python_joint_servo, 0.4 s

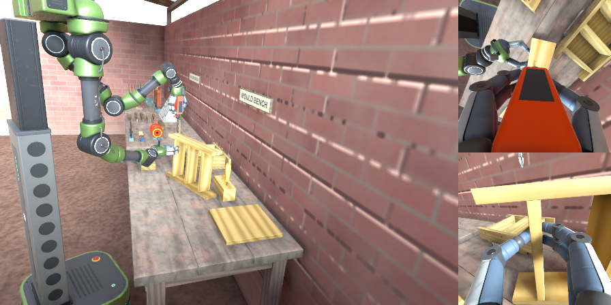R joints -18 -7 78 124 -31 -39, 586 -43 200, 100 6 -1, 6 -100 1, 11, tips 0 -12 144, 12 17 146, -12 16 146. L joints -31 35 98 -24 -98 -152, 604 -36 421, 0 1 -100, 99 14 0, 35, tips 0 26 144, 12 -27 146, -12 -26 146. Torso joints 749. Base. Camera -316 -1448 745, 66 68 -31, 74 -67 8
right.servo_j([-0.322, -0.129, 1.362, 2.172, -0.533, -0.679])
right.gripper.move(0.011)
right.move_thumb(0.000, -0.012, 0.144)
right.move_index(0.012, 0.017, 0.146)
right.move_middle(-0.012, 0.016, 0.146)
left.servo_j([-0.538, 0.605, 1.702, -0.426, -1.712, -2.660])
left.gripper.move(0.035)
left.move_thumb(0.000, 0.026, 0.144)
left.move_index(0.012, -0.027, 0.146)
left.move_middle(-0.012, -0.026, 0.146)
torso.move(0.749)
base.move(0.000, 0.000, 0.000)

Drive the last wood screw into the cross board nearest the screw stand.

right.servo_j([-0.312, -0.142, 1.368, 2.171, -0.547, -0.683])
right.gripper.move(0.000)
right.move_thumb(0.000, 0.020, 0.123)
right.move_index(0.012, -0.006, 0.136)
right.move_middle(-0.012, -0.006, 0.137)
left.servo_j([-0.539, 0.606, 1.703, -0.427, -1.713, -2.660])
left.gripper.move(0.020)
left.move_thumb(0.000, -0.006, 0.130)
left.move_index(0.012, 0.000, 0.137)
left.move_middle(-0.012, 0.000, 0.137)
